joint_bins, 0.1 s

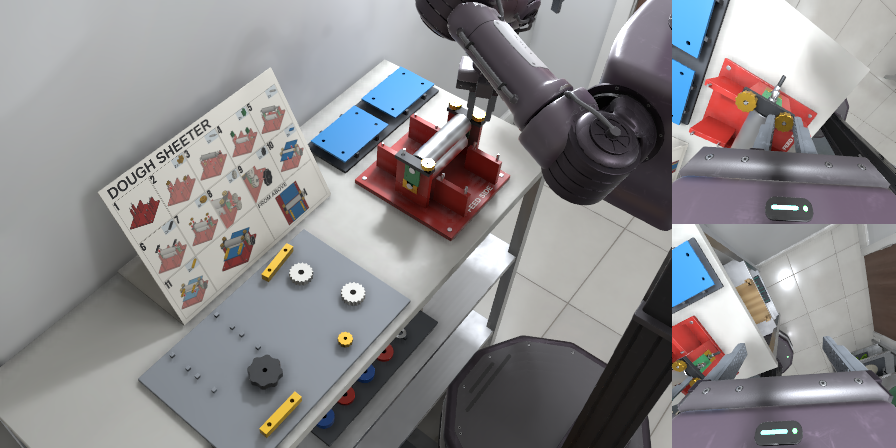R joints 128 65 -136 105 -76 12 -36, 445 -376 217, 0 0 -100, -33 -94 0, 110. L joints 107 -13 -120 86 -57 18 -53, 404 -112 142, 0 0 -100, -89 -45 0, 26. Torso joints 840. Base. Camera -117 969 1206, 41 -48 -77, -77 -64 0

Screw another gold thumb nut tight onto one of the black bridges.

127 128 128 128 129 127 128 255 127 128 128 128 128 127 87 0 129 128 128 128
